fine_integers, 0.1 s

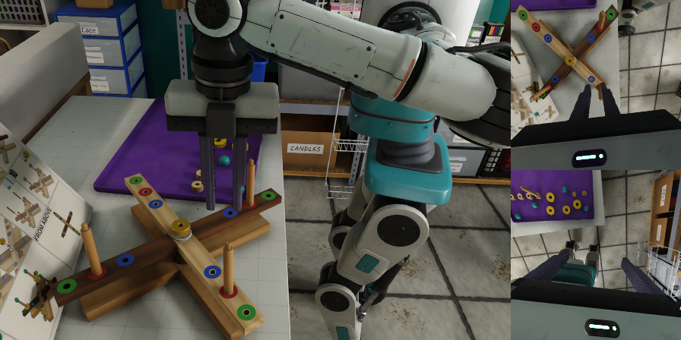R 277 -128 347, 0 0 -100, 0 -100 0, 128. L 263 579 209, 0 1 -100, -96 -29 0, 25. Base. Camera 102 991 568, 22 -79 -57, -95 -29 3
27737,-12804,34674,-31405,18,11,12800,26278,57854,20934,-25225,18624,42,2450,0,0,0

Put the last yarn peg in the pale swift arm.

27761,-12800,34699,-31395,12,8,12800,28681,53045,21034,-26015,17507,46,2450,-13,0,0
